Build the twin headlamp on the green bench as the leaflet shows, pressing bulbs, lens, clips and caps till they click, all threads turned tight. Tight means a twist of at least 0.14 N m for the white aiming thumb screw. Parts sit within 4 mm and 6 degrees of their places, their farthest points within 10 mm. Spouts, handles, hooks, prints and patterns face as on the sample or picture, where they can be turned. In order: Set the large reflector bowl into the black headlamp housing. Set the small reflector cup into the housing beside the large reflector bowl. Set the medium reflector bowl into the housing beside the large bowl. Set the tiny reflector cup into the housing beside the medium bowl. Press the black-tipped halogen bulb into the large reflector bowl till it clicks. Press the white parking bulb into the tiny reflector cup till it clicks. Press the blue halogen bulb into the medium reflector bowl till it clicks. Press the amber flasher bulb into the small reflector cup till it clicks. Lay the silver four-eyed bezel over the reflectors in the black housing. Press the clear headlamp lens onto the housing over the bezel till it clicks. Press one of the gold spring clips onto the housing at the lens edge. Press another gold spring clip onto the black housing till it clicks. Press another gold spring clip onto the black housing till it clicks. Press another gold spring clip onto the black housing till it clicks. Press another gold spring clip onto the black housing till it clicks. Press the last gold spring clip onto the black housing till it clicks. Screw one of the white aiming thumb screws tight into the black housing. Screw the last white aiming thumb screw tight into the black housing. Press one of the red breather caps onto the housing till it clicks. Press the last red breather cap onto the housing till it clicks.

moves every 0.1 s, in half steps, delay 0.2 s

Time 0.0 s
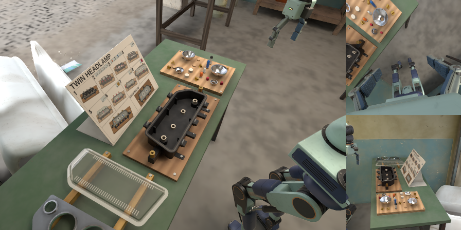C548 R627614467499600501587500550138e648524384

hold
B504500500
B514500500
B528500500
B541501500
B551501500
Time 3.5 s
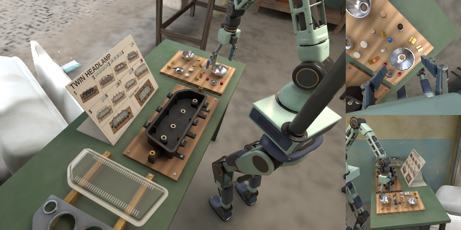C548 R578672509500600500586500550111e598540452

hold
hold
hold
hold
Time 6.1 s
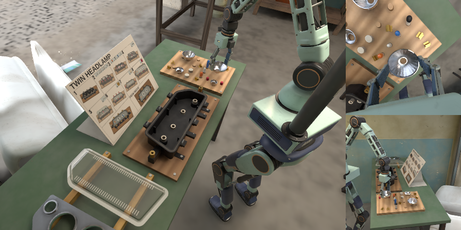C548 R572667499499600502586500552092e600534440

R444480409
R443484406500496500500
R442488408500496500500
R444492409498496499500
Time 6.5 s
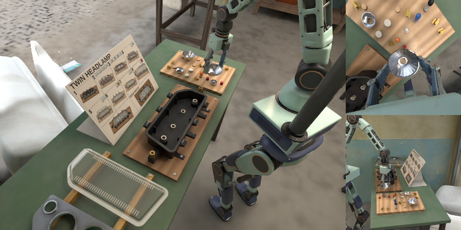C548 R560662479499600502584500554092e600530428

R442494408498496499500
R442496408500496500500
R442498408499496502500
R442502408499496502500
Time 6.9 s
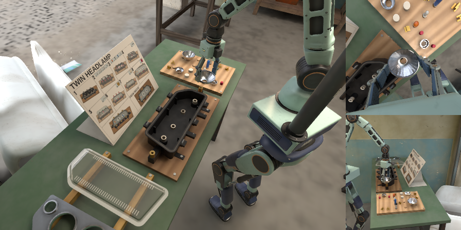C548 R547660459500600502582499557092e598529420

R442504408497496501500
R443506411498496499500
R441508410500496500500
R442512408499494502500
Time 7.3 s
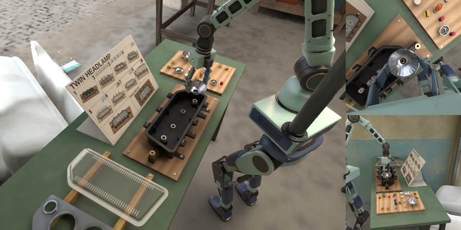C548 R533661436500600502581499559092e593531414

R444516409
R443520411499496502500
R445524413500496500500
R451530420500496500500e458532459
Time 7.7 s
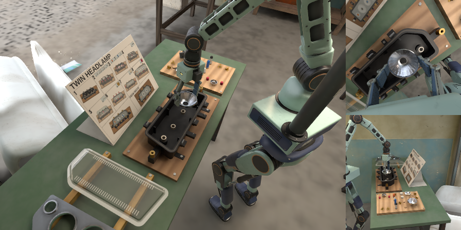C548 R521664417500600502579499562092e585535407

R458536434499496502500
R474534461
R489528483
R497516497
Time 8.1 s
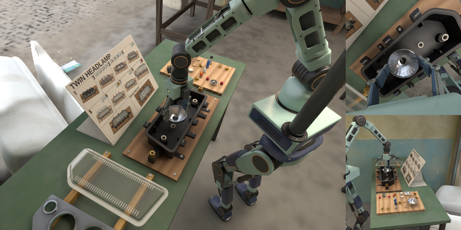C548 R512671403500600502577499564092e577542399

hold
hold
hold
hold
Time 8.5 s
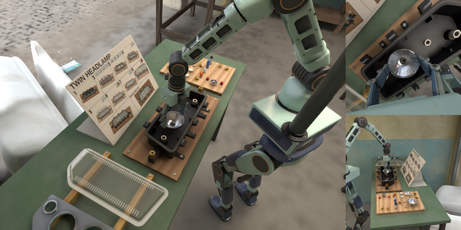C548 R511674402499600502577500564092e576543399

R502502501
R504504500498498499500
R503508497
R503510499497500501500
R501510498
R502514501
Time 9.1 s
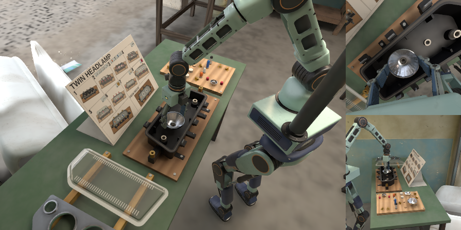C548 R512675402499600501576500565092e575543400

R503518499
R501500498
hold
hold
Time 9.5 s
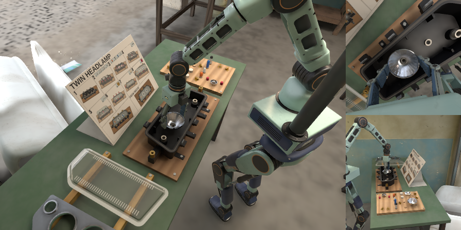C548 R512675402499600500577501564092e575543400

hold
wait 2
R504498500502500501500
R507498498
hold
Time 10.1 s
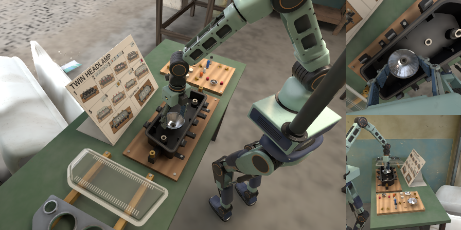C548 R512675401499600500577501564092e576543400

hold
hold
hold
hold
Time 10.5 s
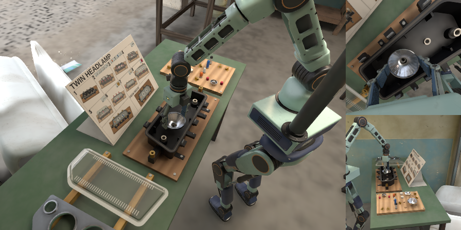C548 R513675401498600501577501564092e576543399

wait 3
R499500502499500502500
R497500501
R496500500499500502500
hold
R500502500
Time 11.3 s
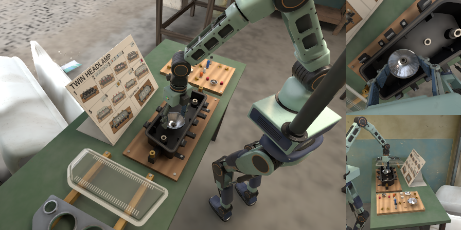C548 R512675401497600500577502564092e576543400

R502506501
R500508500
R500510500
R500510500
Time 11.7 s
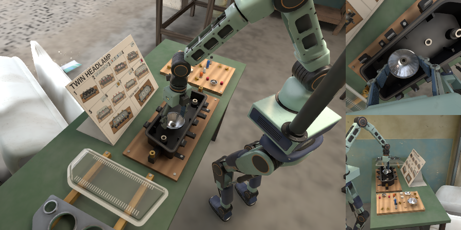C548 R512676402497600500577502564092e575543400

R500510500
R500508500
R500506500
R500504500
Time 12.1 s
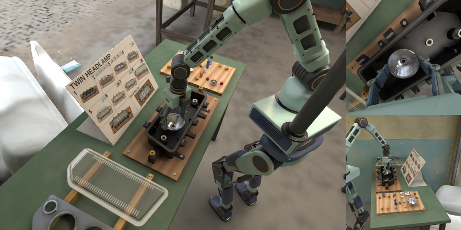C548 R512678402497600500577502564092e574544400

R500504500
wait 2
R500502500
R500500500500500500512
hold
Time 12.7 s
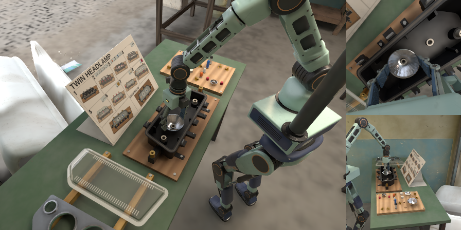C548 R512678401497600501577502564092e574544400

hold
hold
hold
hold
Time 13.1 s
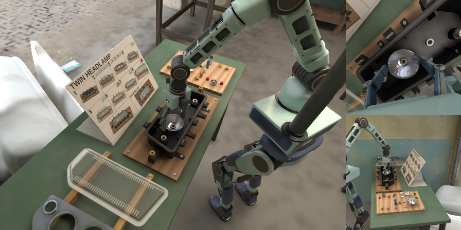C548 R512678401497600501577502564104e574544400

R500480504
R501460513
R503454537500498500500
R506460564
R506468588500498500500
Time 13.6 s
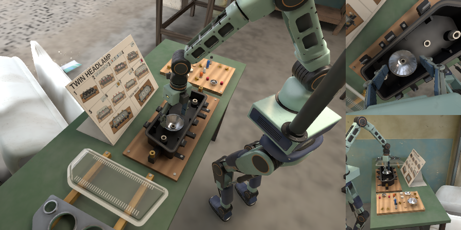C548 R512671405497600501576502565104e578541402

R508474599500496500462
R507480603501496498500
R509486603501496498500
R508490605501496498500
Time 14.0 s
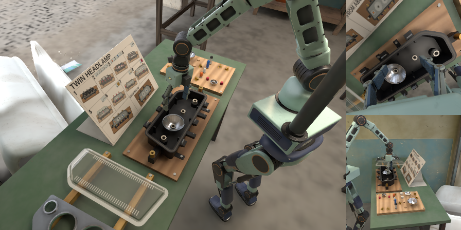C548 R514665426497600501575502567098e581538411

R508492605
R506496605500496500500
R506498605
R508500605501496498500
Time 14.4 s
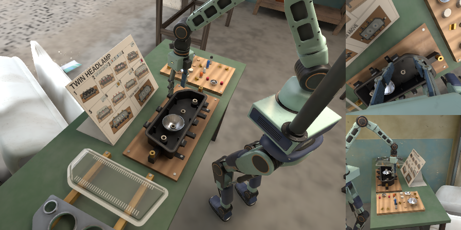C548 R516664449498600500573501569066e581539422

R508502605
R508506605502496501500
R509508603502496501500
R509512603
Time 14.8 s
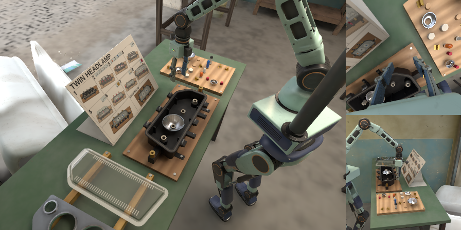C548 R517664472499600500571501571066e579544433

R507516603500496500500
R506522605
R506528598502498501500
R506538583502496501500
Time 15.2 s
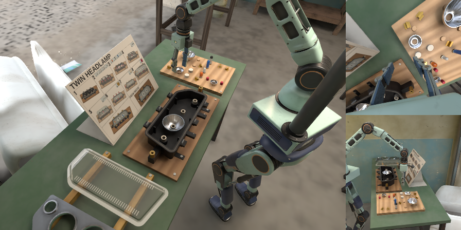C548 R520668497499600500569501573066e577552446

R506544566
R503542539
R501532515
R500516500
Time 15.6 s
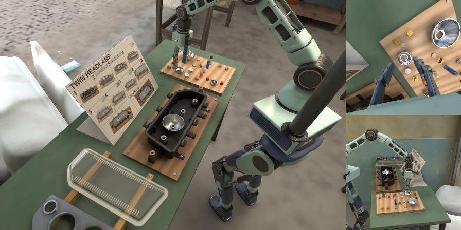C548 R521676509499600500567501574066e575562456

hold
R498500499
hold
R500500500
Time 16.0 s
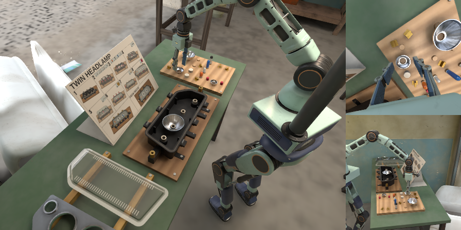C548 R520678509499600501567500574066e575562456

hold
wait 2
R501512498501498498500
R500522496
R500526496e485514494
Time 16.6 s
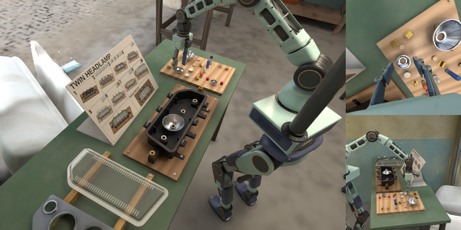C548 R521679509499600501567500574066e574563456

R501522498501500498500e486514497
R500514500
R499506502
hold
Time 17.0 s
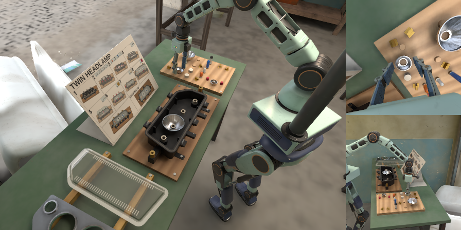C548 R520684508500600501567499574066e572565456

hold
R500500500500500500477
hold
hold
hold
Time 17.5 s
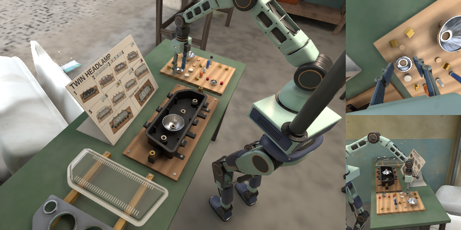C548 R520684509500600501567499574060e572566456

hold
hold
hold
hold
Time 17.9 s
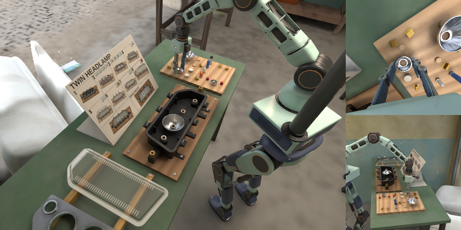C548 R520684509500600501567499574049e572566456

R500476496500496500500
R500452489500490500500
R495434468500484500500
R493434444498480499500
R490440422498478499500
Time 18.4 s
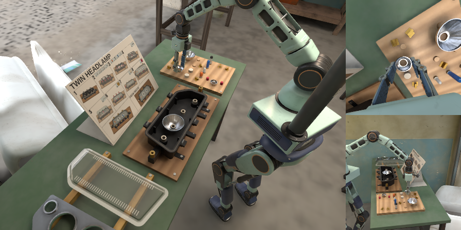C548 R520677507500600502563499578049e575560453

R488452410500476500500
R485464401500476500500
R485474401499476497500
R485480401499476497500
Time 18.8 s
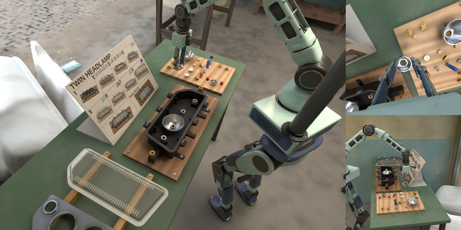C548 R517664486499600502547499588049e579548442

R485484396498476499500
R486488395498476499500
R485492396498476499500
R485494396500476500500
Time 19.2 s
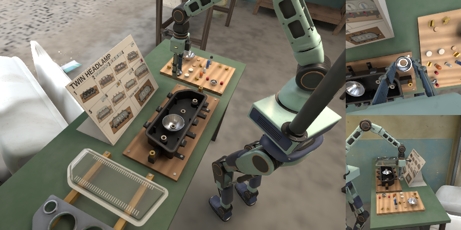C548 R515661467500600501532499595049e581542432

R487496397500476500500
R485498396498476499500
R484502398498476499500
R483502396498476499500
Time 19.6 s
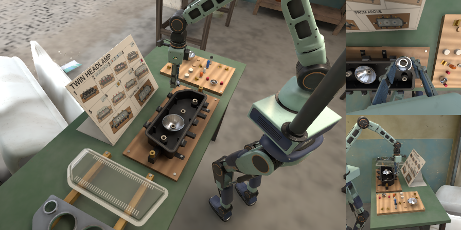C548 R511660442500600501512499599049e581540424

R486504395500476500500
R485506396500476500500
R485508396497474501500
R485510396497476501500e485508458
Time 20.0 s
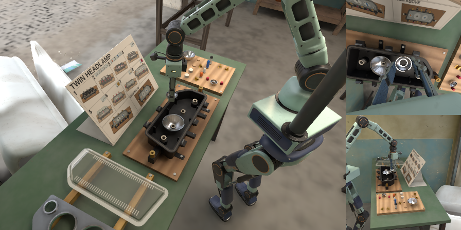C548 R508661422500600501496499600049e579540416

R487514397500476500500e482512455
R485518396500476500500
R485520401499476502500
R487524414497480501500
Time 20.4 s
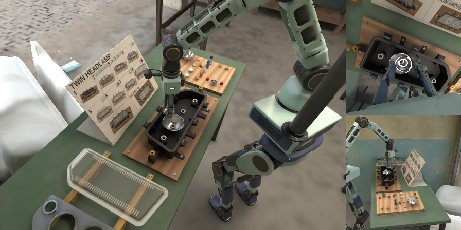C548 R505663399500600501478499597049e575543407

R491528433499484502500
R493530461499490502500
R497526484
R499514497498498499500
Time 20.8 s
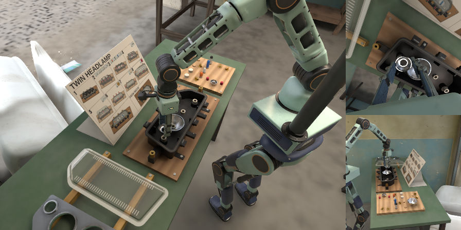C548 R502669382499600501464499593049e571547401

R500506500
hold
hold
hold
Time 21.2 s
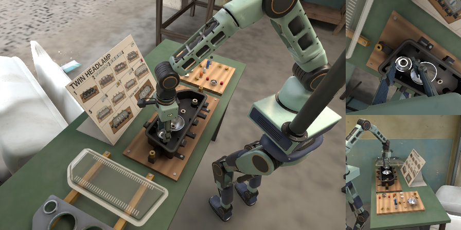C548 R502672381499600500463500593049e569549401

R500502500
R500506500502500501500
R500508500
R500508500
R500508500
